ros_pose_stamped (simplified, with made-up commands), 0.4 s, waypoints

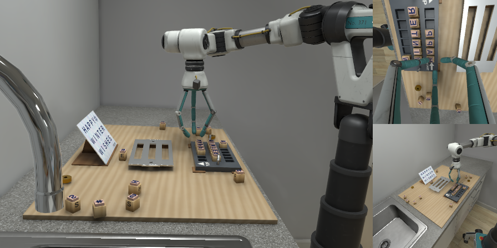R 432 -276 72, -5 3 -100, 58 -82 -5, 37, tips 0 -25 199, 21 12 199, -21 12 200. Base. Camera 935 611 360, -45 -86 -25, -89 46 5
pose: {position: {x: 0.4325, y: -0.2757, z: 0.0722}, orientation: {x: -0.953, y: -0.303, z: 0.021, w: 0.020}}
gripper: {position: 0.0366}
thumb: {thumb_x: 0.0000, thumb_y: -0.0248, thumb_z: 0.1990}
index: {index_x: 0.0213, index_y: 0.0122, index_z: 0.1994}
middle: {middle_x: -0.0215, middle_y: 0.0125, middle_z: 0.1996}
base: {forward: 0.0000, left: 0.0000, turn_left: 0.000}

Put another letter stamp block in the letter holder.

pose: {position: {x: 0.5611, y: -0.3898, z: 0.0729}, orientation: {x: -0.967, y: -0.253, z: 0.012, w: 0.009}}
gripper: {position: 0.0369}
index: {index_x: 0.0211, index_y: 0.0120, index_z: 0.1994}
middle: {middle_x: -0.0216, middle_y: 0.0128, middle_z: 0.1995}
base: {forward: 0.0000, left: -0.0002, turn_left: 0.000}
